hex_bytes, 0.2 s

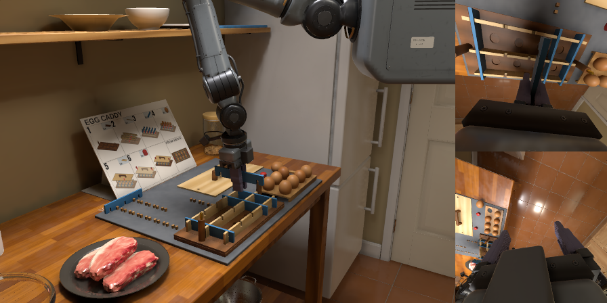R 533 115 1410, 0 100 0, 100 0 -6, 94. L 30 429 1037, 11 99 8, 55 -13 83, 10. Base. Camera 559, 0 30 95, 100 1 0

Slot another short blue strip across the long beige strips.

8008008008008008000007B26E790391B8287E5FFF800800800
